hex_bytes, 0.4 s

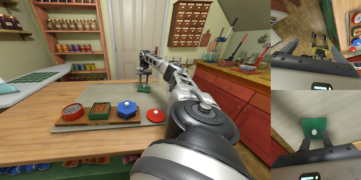R 66 305 659, 0 100 2, -100 0 8, 38. L -367 -70 -70, 0 100 0, 51 0 86, 110. Base. Head -59 30. Camera 386, 0 49 87, 100 0 0

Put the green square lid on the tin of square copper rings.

7DA7DF81D80280B818A74800800800800800800000800800800800800
